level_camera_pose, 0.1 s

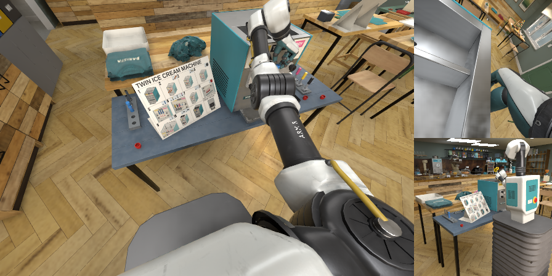R 339 339 633, 1 100 3, 100 -1 10, 13, tips 15 32 125, 24 59 125, 6 60 125, -10 43 56, -22 42 51. Base. Head -20 52. Camera 1363, 2 84 55, 100 -3 0
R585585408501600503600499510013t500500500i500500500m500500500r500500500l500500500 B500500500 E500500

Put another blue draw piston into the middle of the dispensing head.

R585586408501600503600499510000t500514496i500494498m500491496
